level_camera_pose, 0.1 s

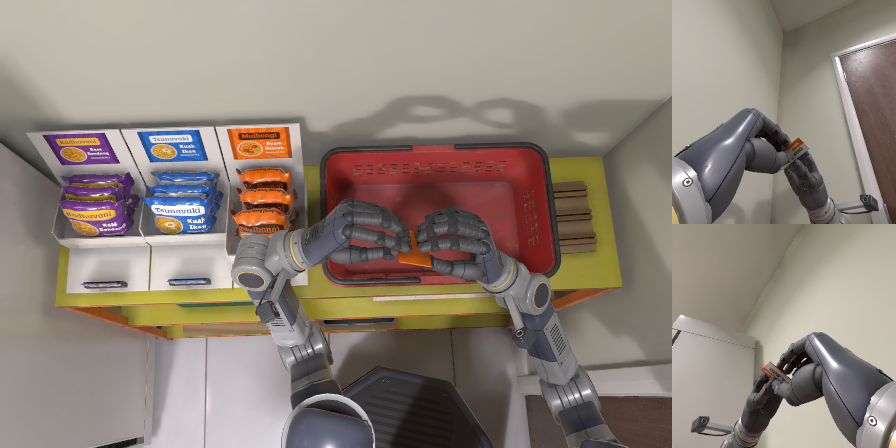R 123 841 190, -98 -20 1, 19 -90 39, 16, tips 15 31 124, 21 62 125, 4 63 125, -12 62 121, -28 65 109. L 90 836 194, 99 4 -15, -10 91 -41, 0, tips 15 -40 124, 21 -54 126, 4 -52 124, -12 -48 122, -28 -50 109. Base. Camera 2061, 0 96 26, 100 0 0
R531710298402480501519410539016t500500500i500500500m500500500r500500500l500500500 L523709299599504485490591459000t500500500i500500500m500500500r500500500l500500500 B500500500

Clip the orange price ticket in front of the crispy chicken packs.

R531710297402480501519410539017r500502500l500501500 Lt500490496i500508497r500502499l500499500
